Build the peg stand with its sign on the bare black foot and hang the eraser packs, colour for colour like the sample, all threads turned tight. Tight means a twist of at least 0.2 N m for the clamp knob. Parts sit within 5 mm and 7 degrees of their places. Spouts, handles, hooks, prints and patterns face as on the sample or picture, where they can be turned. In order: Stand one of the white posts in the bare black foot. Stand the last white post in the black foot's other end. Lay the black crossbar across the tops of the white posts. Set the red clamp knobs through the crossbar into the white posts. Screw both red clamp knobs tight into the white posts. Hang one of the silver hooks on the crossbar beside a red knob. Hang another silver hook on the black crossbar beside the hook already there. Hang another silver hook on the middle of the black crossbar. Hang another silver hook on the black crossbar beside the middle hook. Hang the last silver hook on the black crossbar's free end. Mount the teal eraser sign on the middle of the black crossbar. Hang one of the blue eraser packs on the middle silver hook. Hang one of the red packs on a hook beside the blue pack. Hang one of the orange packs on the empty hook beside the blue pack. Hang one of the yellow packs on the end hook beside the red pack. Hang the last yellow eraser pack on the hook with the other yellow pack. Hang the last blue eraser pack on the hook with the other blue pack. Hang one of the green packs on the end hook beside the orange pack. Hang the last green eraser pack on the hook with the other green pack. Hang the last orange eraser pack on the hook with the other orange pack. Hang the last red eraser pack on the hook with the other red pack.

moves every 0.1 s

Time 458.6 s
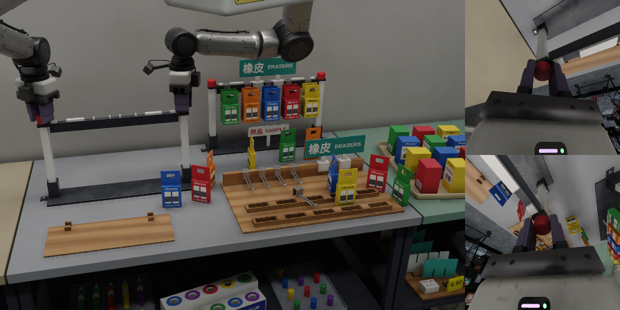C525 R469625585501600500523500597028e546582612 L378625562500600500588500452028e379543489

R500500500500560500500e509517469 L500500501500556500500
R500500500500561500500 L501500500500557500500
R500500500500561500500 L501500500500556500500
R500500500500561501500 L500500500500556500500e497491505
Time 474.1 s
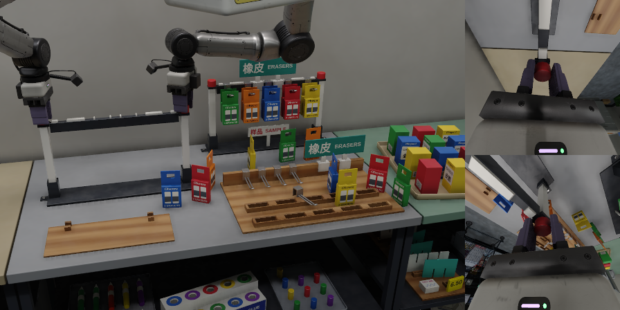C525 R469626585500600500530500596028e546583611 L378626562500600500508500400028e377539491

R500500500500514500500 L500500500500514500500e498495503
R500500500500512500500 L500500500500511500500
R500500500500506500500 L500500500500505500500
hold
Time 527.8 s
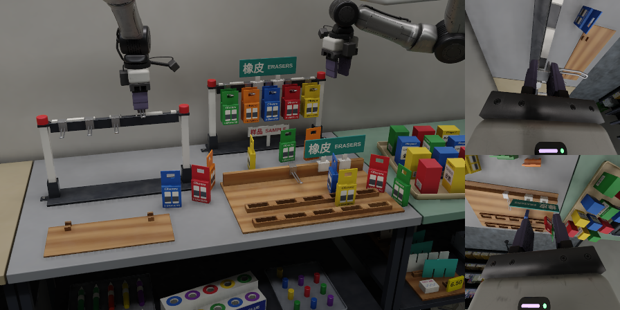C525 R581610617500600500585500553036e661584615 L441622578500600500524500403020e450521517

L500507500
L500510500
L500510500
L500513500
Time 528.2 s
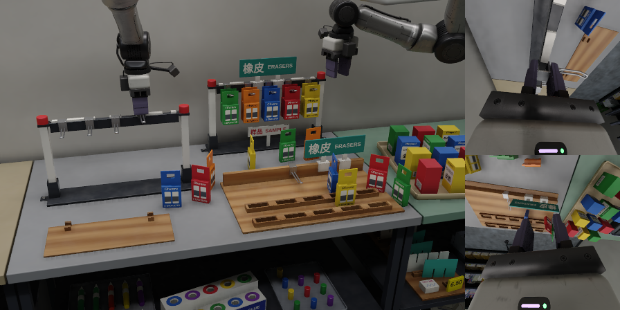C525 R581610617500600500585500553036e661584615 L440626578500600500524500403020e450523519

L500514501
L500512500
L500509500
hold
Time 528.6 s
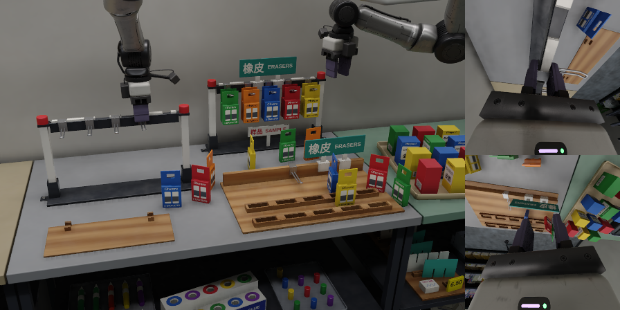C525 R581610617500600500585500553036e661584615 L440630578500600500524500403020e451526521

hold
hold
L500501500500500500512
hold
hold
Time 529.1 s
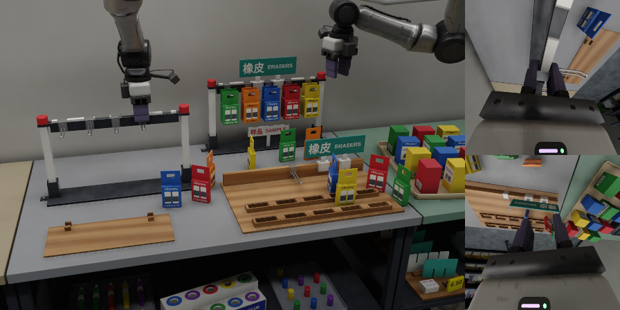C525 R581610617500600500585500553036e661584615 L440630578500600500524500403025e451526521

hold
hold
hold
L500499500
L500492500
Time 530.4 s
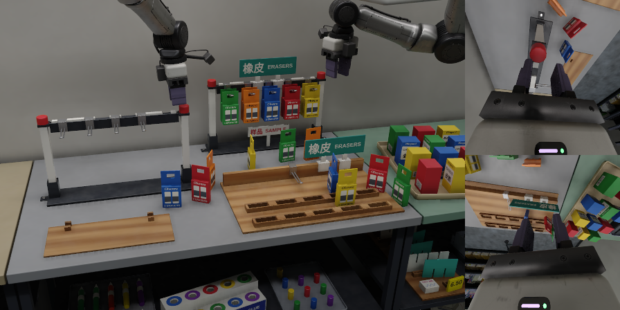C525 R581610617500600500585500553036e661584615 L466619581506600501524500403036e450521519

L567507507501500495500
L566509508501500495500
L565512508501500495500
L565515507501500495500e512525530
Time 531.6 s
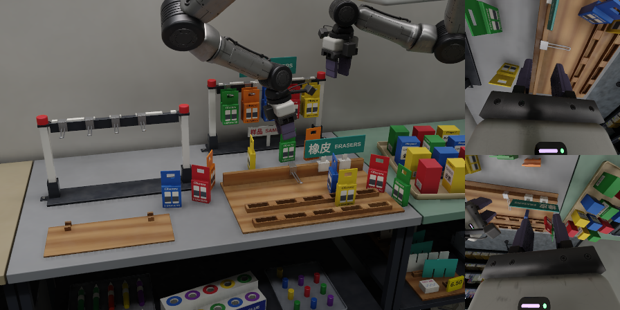C525 R581610617500600500585500553036e661584615 L545650589524597506524500403036e476560549

L513547501
L504536501
L501523500501500500500
L500511500
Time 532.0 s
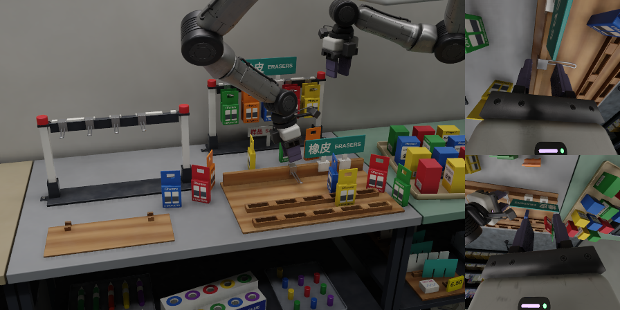C525 R581610617500600500585500553036e661584615 L549666590525597506524500403036e485569551

hold
hold
hold
L500504499500501500500
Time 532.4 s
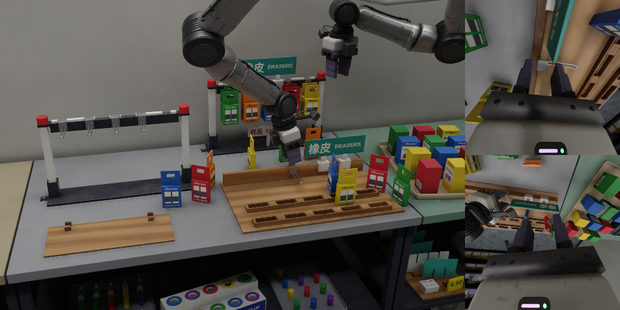C525 R581610617500600500585500553036e661584615 L548667590525597506524500403036e486569551

L500510499
L501515499500501500500
L501516499500501500500
L500514500
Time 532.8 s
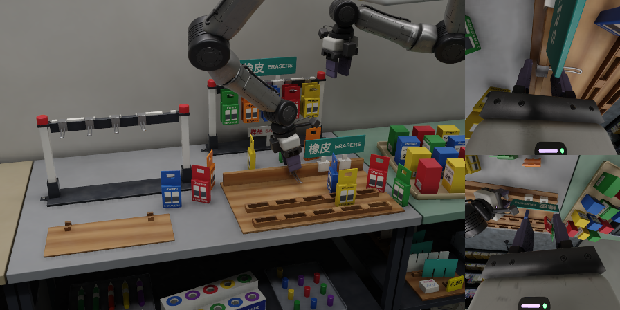C525 R581610617500600500585500553036e661584615 L549672589525597506523500403036e489571551

L500511500
L500506500
hold
hold
L500500500500500500479
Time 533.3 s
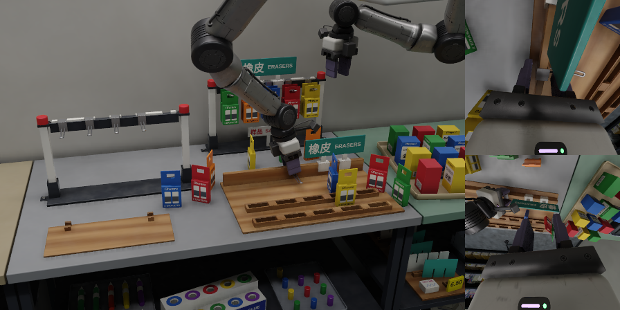C525 R581610617500600500585500553036e661584615 L549675589525597506522500403036e491573552

hold
hold
hold
hold
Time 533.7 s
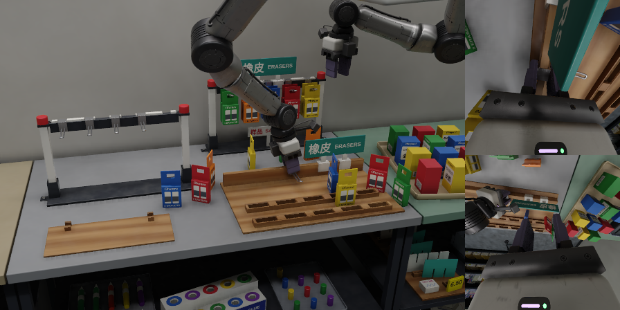C525 R581610617500600500585500553036e661584615 L549675590525597506522500403020e491573552

L500500500
L500499500
L500492500
L500484500500500500490
L499477500
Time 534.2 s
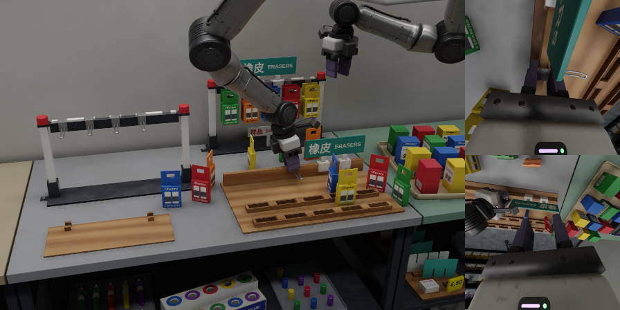C525 R581610617500600500585500553036e661584615 L549673589525597506522500403020e489571551

L499472500
L497463500e479481501
L493455500
L486450500
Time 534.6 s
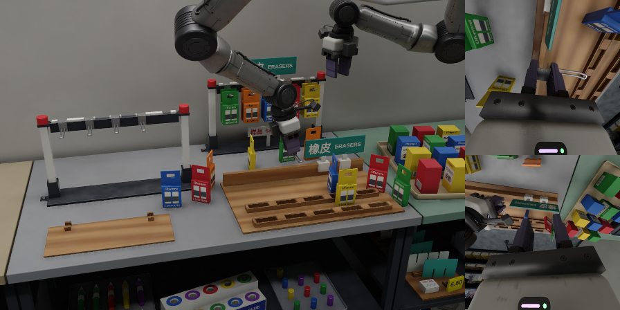C525 R581610617500600500585500553036e661584615 L547656590525597506523500403020e480564551

L479451498
L471454497
L464458497
L458463496
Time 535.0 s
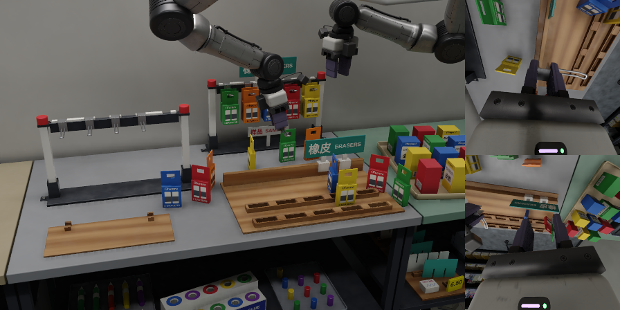C525 R581610617500600500585500553036e661584615 L536637588525597506522500403019e466550545

L454468496
L451473496
L449477496
L447482496
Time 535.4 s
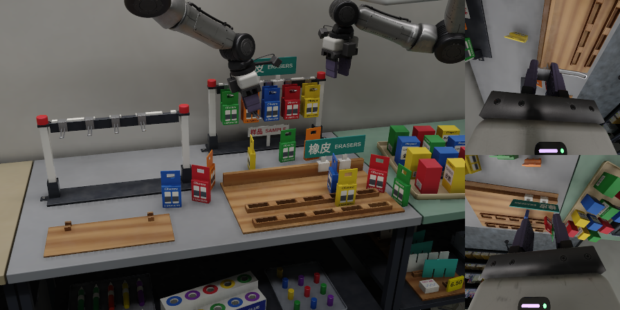C525 R581610617500600500585500553036e661584615 L515625587526596506522500403019e456536534

L446485495e487473476
L446486495500499500500e489474476
L446486496
L446486496
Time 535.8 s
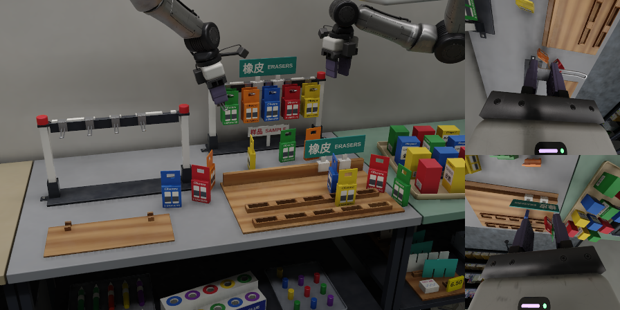C525 R581610617500600500585500553036e661584615 L492618585526596506523500403019e451525523

L446486495
L445488495
L446492496
L451503496
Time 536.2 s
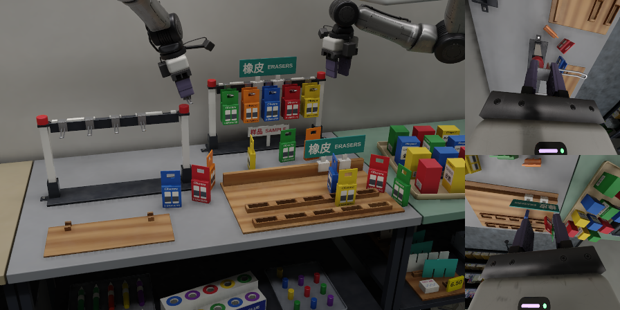C525 R581610617500600500585500553036e661584615 L469613583526596506523500403019e450520515

L459514496
L475519497e501506508
L490518499
L498511501500500501500
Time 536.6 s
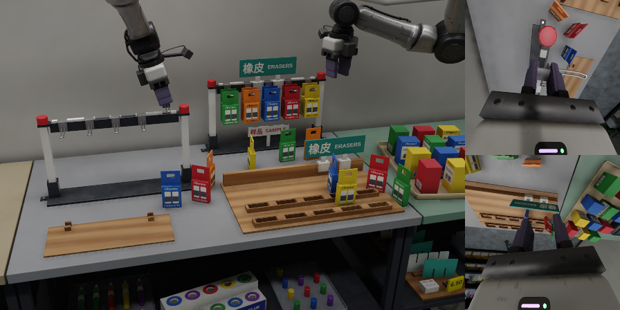C525 R581610617500600500585500553036e661584615 L457620582526596506523500403019e450522517

hold
hold
hold
L501504500500499500500
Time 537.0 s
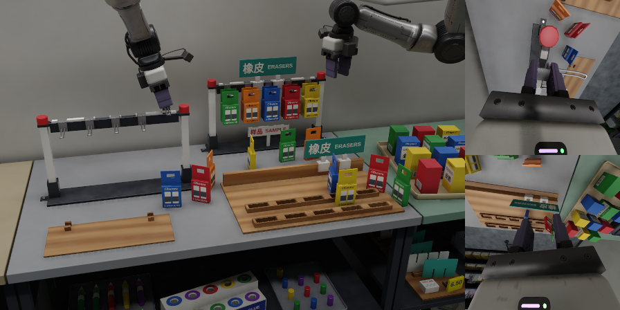C525 R581610617500600500585500553036e661584615 L457621582525597506523500403019e450523517

L501508500
L500510500500499500500
L500510500
L500512500
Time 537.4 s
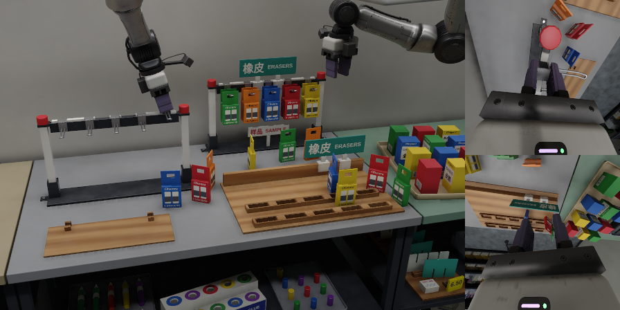C525 R581610617500600500585500553036e661584615 L457625582525597506525500403019e451525519

L500514500
L500513499
L500509500
L500505500
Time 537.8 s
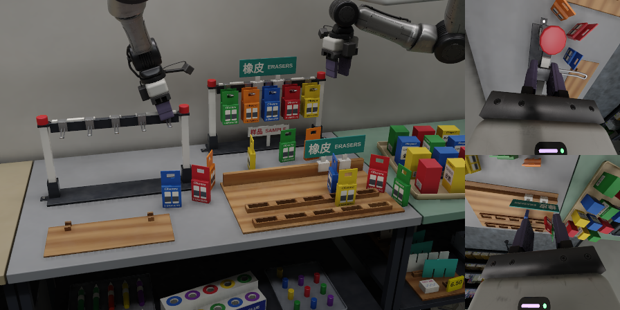C525 R581610617500600500585500553036e661584615 L458630582525597507525500403019e452528521

hold
hold
hold
L500501500499500500512
hold
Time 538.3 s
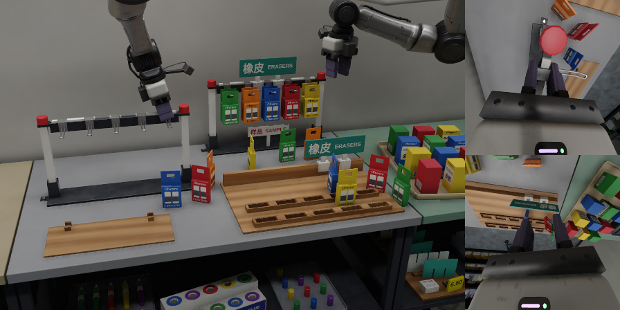C525 R581610617500600500585500553036e661584615 L458630582525597506525500403019e452528521

hold
hold
hold
hold
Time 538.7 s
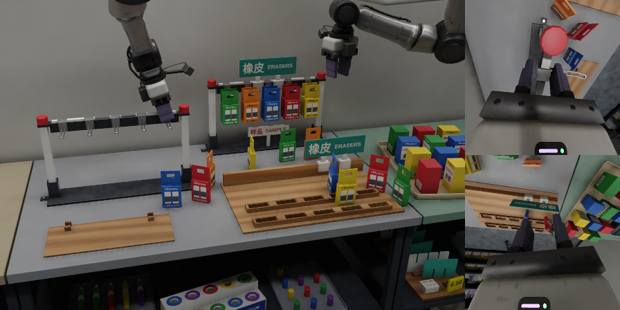C525 R581610617500600500585500553036e661584615 L458631582525597506525499403031e452528521

R501500501500500500540 L500498500
R505500507500500500540 L500491500
R511500514500500500540 L500483500
R520500526500500500540 L503475501
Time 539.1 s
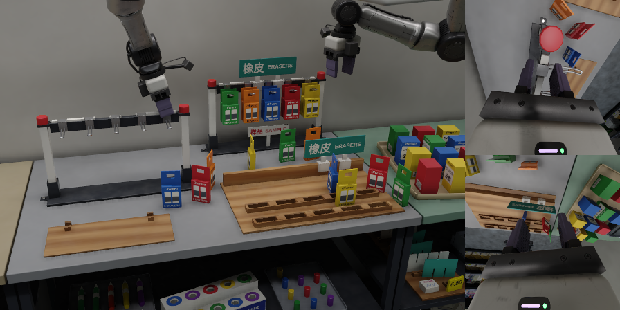C525 R585610621500600500585500553056e663583616 L458626581525597506525499403031e451526519

R528500535500500500540 L511471502501500500493
R533501542500500500534 L531477504e497487494
R534501544 L550488506e499494505
R535500545 L562501509e501503516
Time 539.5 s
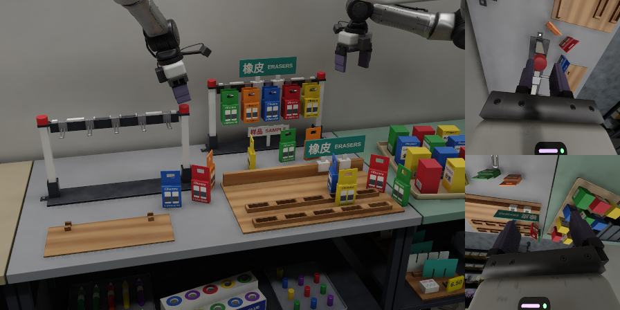C525 R598611638500600500585500553092e676575621 L473618584524597507525500403025e450521517

R535500545 L565509509
R535501544 L566514508
R535500544 L566515508
R533500542 L565515508
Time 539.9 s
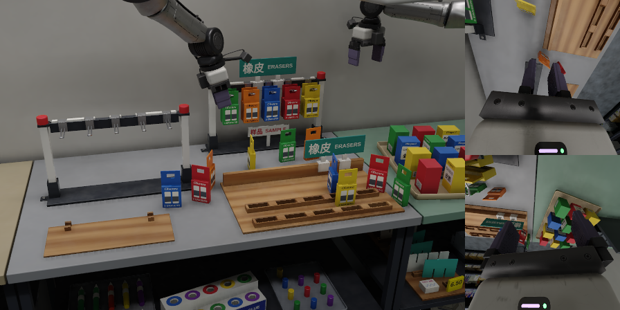C525 R613611657500600500585500553094e687566625 L501623587525597506525500403024e453528528

R530500539 L565514509e515526535
R522500529 L565514509
R514500519 L565514508
R507501508 L565515507500501500500
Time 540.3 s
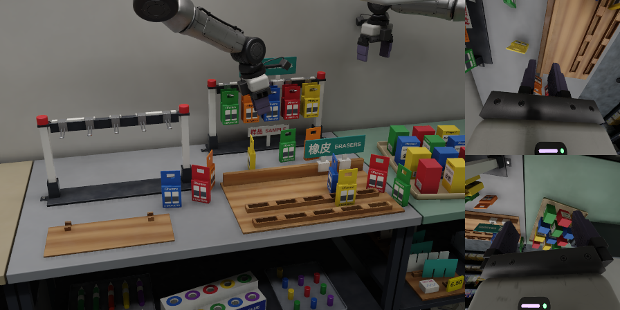C525 R622611668500600500585500553094e692561627 L528630591525597506525500403024e460541542

L565515508
R500500501 L565514509
R500500500 L565514509e540533532
L565515509e544531530
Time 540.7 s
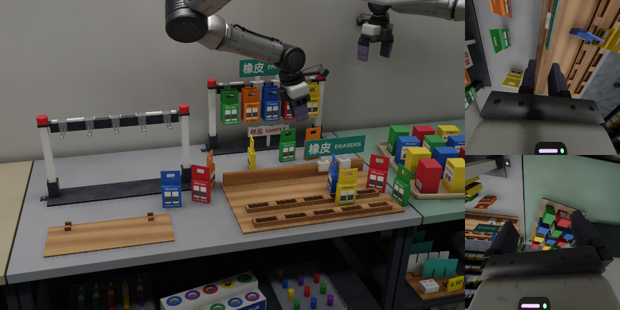C525 R622611669500600500585500553094e692561628 L556636595525597506524500403024e476556556

L564516508e547530527
L557518507e546526520
L547520506e541523514
L529519503e528516507
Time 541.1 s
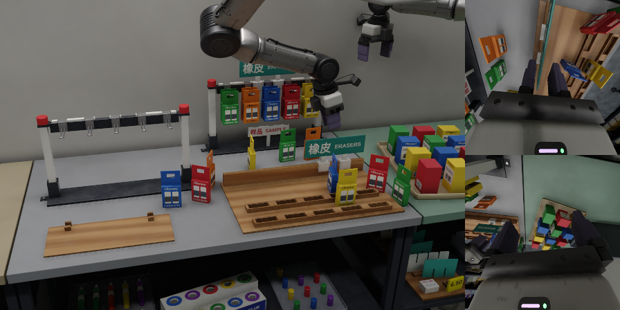C525 R622611669500600500585500553094e692561627 L579644597525597506524500403024e495567566

L513517501e516510501
L503510500e506504499
L500504500
hold
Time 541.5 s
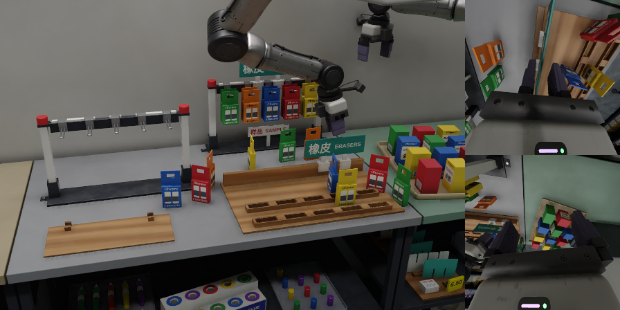C525 R622611668500600500585500553094e692561627 L581647597525597506524500403024e500570566

hold
L500506500
L500512500
L500517500
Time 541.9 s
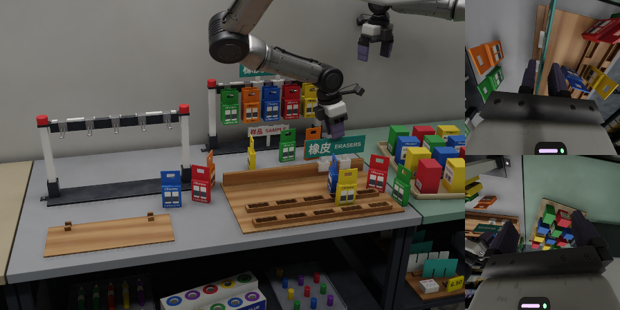C525 R622611668500600500585500553094e692561627 L581651597525597506524500403024e501571566

L500518500
L500517499500500499500
L500514500
hold
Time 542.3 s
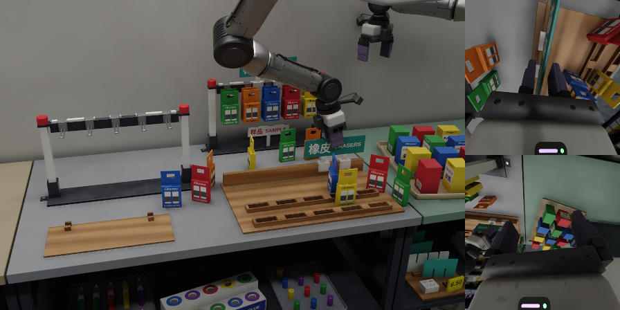C525 R622611668500600500585500553094e692561627 L581658598525596506524500403024e504573564

L500502500
hold
L500500500500500500476
L500500500
hold
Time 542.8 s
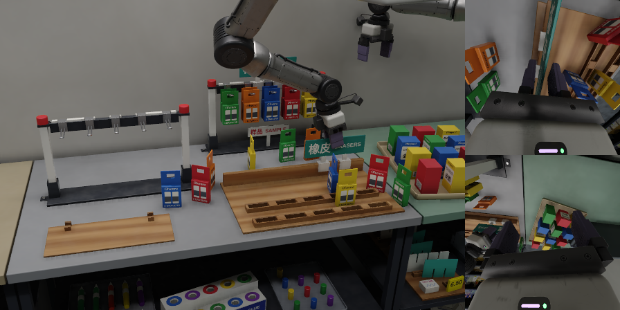C525 R622611668500600500585500553094e692561627 L581658597526596506524500403021e504574564

hold
hold
hold
L500496500
